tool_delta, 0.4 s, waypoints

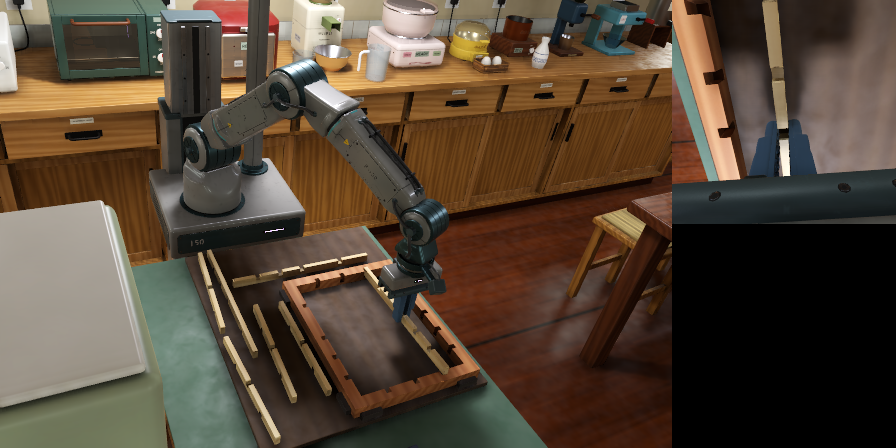R 223 785 853, 0 100 0, -90 0 -43, 8. Base. Camera 1627, 7 56 82, 99 -12 0

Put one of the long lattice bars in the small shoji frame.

R500500510500500500492
